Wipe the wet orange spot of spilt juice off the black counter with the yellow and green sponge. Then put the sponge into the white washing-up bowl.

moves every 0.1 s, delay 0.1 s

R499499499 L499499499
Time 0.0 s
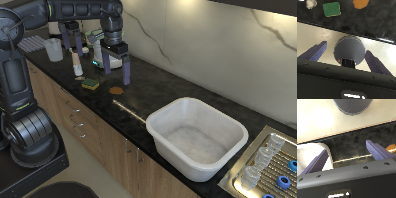C536 R470613440500600500429500570110e412540379 L409613504500600500571500430110e341541454

hold
R500497501501501500500
R501493502503502500500e504500492
R502489503505503499500e507500486
R503485505507504500500e510501483
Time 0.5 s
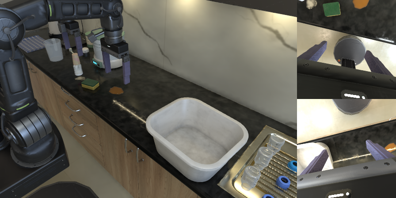C536 R470612441500600501429499571110e413540377 L408613504500600500571500430110e341541454

R504483507508505501500e514502482
R505483508509506501500e518503481
R507485510509507502500e522504480
R507487513510508504500e528507483
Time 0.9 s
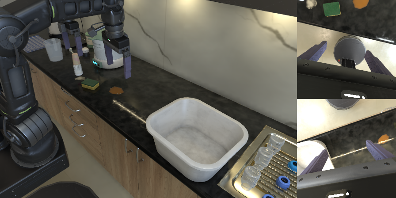C536 R472605444500599514435490575110e419541369 L408613504500600500571500430110e341541454

R508491515509508506500e532509486
R507496519508508508500e536511492
R506502522506509509500e537513499
R503509526503509510500e537515506
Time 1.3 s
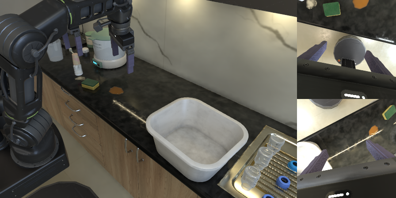C536 R476601451494596527447474580110e433545363 L408613504500600500571500430110e341541454

R500516531501508510500e536516514
R496522534499508509500e533516521
R491527535497508508500e528516527
R487531536495507507500e523516533
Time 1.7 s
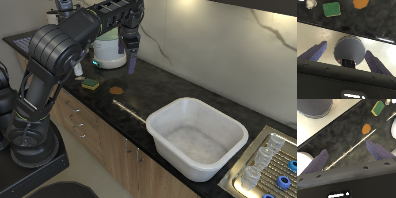C536 R476608465483594530462466586110e449552370 L409613504500600500571500430110e340541454

R483534535493506505500e518515537
R480535533492505503500e512514538
R479534529492505502500e506513537
R478532526493504500500e501511535
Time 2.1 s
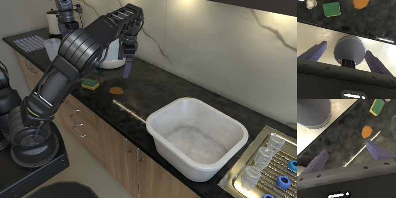C536 R470624480477595521474473593110e458559386 L409613504500600500571500430110e340541454

R479529521493503499500e498510532
R482524517494503498500e497508528
R485520513495502498500e496507522
R489514508497501498500e496505516
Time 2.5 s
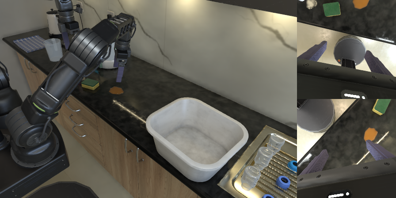C536 R461637490478597510479485597110e457564401 L408613504500600500571500430110e340541454

R493509504498501499500e497503509
R496503502
hold
hold
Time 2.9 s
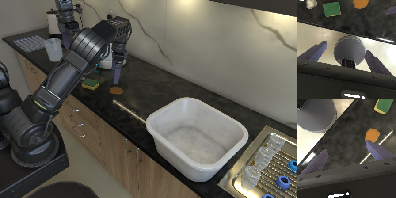C536 R458642493480598507480489597110e456565405 L408613504500600500571500430110e340541454

hold
hold
hold
R499499498
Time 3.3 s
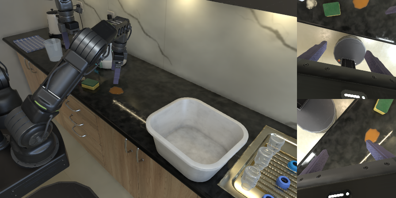C536 R458642493480598507480489597110e456565405 L408613504500600500571500430110e340541454

hold
hold
R497500501500500500491 L498500500
R489506510500504501500 L495500504
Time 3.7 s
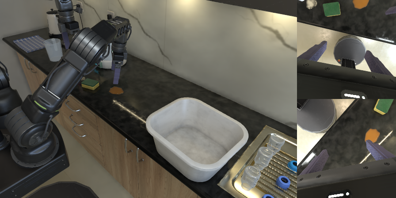C536 R458641493480598507480489597110e456565405 L408613504500600500571500430110e340541454

R479514522500509503500 L491499508e500500500
R472519530500512504500 L488499512e500500499
R468521534501514505500 L486499513e499500499
R467522535501514505500 L483499514e499500500
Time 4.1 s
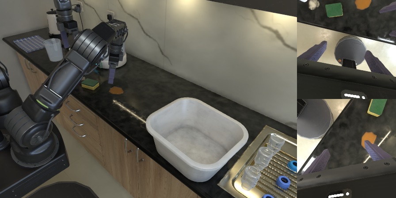C536 R451646500477597509489489599101e455569412 L406613507500600500571500430110e340541454

R467523536501514505500 L482500514e499500500
R467523536501515505500 L481500515e499500500
R467522536502515505500 L481499514e499500500
R467522536502515505500 L482499513e500500499
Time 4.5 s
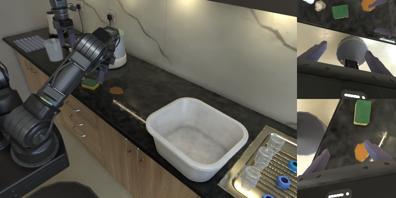C536 R435657517472595515514489598101e451576424 L398614515500600500571499430110e339541454

R468523536501514505500 L483499511e501500499
R468523536501513505500 L485499509
R469523533502512504500 L488499507
R474520527502510503500 L493500503
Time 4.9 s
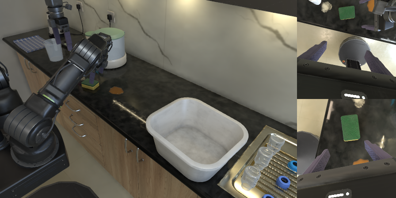C536 R421668534468592521535491593101e443586436 L391613521500600500571499430110e338541454

R480515520502507502500 L497499499
R490508511
R497502503501501501500
hold
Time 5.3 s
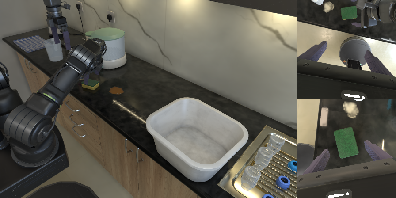C536 R412675543468591526545491589101e436594442 L389613522500600500571500430110e337541454

hold
hold
hold
R501498498 Le506499495
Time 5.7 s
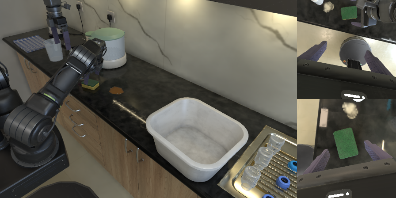C536 R412675543467591526546491589101e436594442 L389613522500600500571500430110e337541454

L500499497
hold
hold
R500499499 L499499498
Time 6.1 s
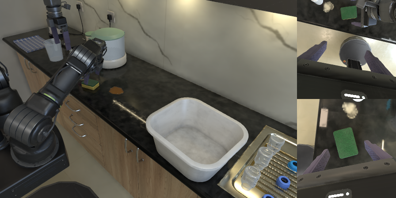C536 R412675543467591526546491588101e437594442 L389613521500600500571500430110e339540453

hold
R498503500500500500483
R493510503
R490516504
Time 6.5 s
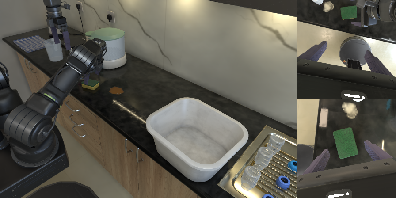C536 R412675543467591526546491589101e436594443 L389613521500600500571500430110e339540453

R490517504500499500500
R492516504
R493515504
R495511502
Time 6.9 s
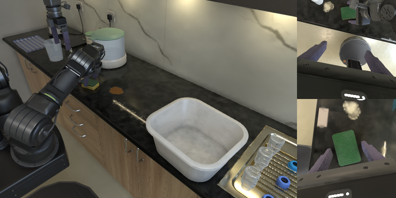C536 R408683545467591525545491589084e433600446 L389613521500600500571500430110e339540453

R498504500
R500500499
R500499499501500500466
hold
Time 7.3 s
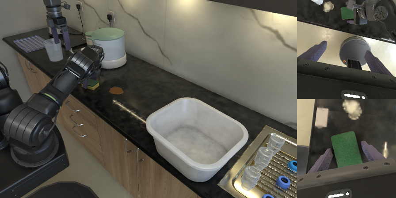C536 R407686546467591526545491589084e432603447 L389613521500600500571500430110e339540453

hold
hold
hold
hold
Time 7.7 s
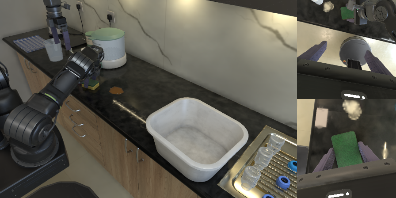C536 R407686547467591526545491589063e432603447 L389613521500600500571500430110e339540453

hold
hold
R500500499500500500497
hold
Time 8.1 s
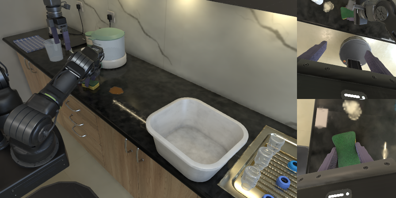C536 R407686546467591526545490589051e432602447 L389613521500600500571500430110e339540453

R500499498500500499496
R500499498500500499490
hold
R501500499500500500508
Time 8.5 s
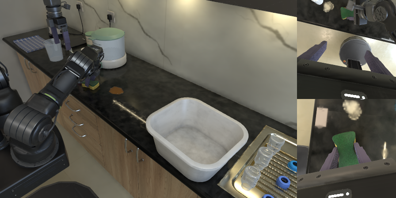C536 R407686546468591526545490589045e432602447 L389613521500600500571500430110e339540453

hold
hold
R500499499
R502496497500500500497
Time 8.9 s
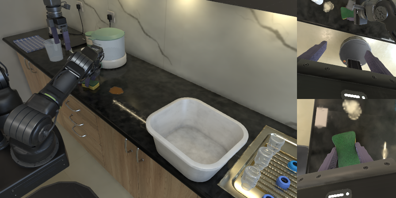C536 R407686546468591526545490589050e432603447 L389613521500600500571500430110e339540453

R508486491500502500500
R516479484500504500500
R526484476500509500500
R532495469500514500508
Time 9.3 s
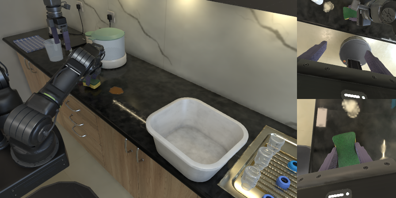C536 R410683544468591527547490588049e436595443 L389613521500600500571500430110e339540453

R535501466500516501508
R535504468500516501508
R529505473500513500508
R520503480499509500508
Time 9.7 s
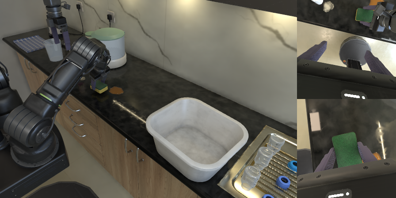C536 R424681532474591533564490576062e446581431 L389613521500600500571500430110e339540453

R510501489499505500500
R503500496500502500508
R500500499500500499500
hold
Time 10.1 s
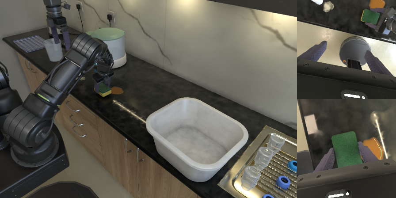C536 R431682525478591536573491568065e447577427 L389613521500600500571500430110e339540453

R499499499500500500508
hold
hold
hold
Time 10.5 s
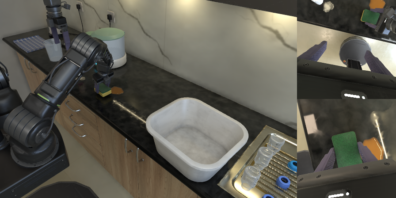C536 R431682525478591536573490568063e447577428 L389613521500600500571500430110e339540453

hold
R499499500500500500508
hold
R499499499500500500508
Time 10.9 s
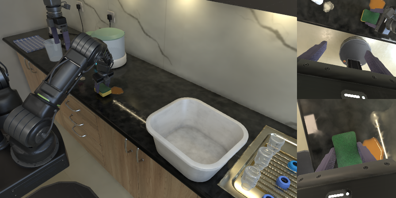C536 R431682525478591536573491568060e447577428 L389613521500600500571500430110e339540453

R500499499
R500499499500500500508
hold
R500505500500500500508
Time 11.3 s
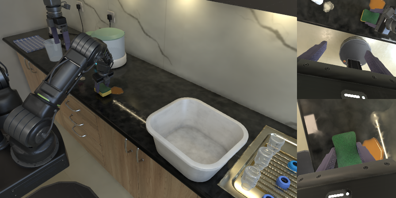C536 R431682525478591536573491568057e447577428 L389613521500600500571500430110e339540453

R501513500
R507513506501500500508
R514507513e507519508
R519503518500500500508e506522509
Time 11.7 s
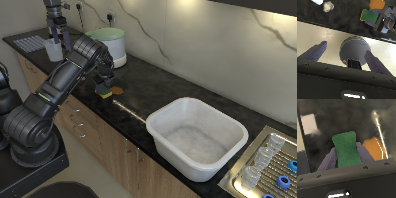C536 R432686526478591536573491568055e447580430 L389613521500600500571500430110e339540453

R522502520e502523511
R522501520500500499508e501524511
R522501520e499525511
R522501520501501499508
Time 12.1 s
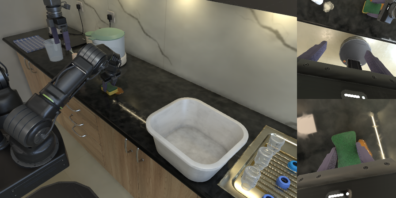C536 R440687535478591535572491568053e449590434 L389613521500600500571500430110e339540453

R522501521
R524501515500500500508
R527501506500500500500
R528501493501500499508
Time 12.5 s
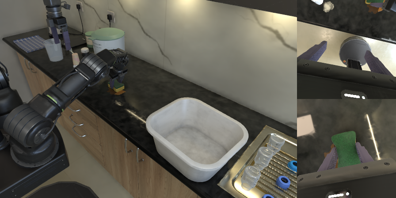C536 R449687543478591536573491568052e447603440 L389613521500600500571500430110e339540453

R527501480
R516500471500500499508
R498501467
R483501466499500500508
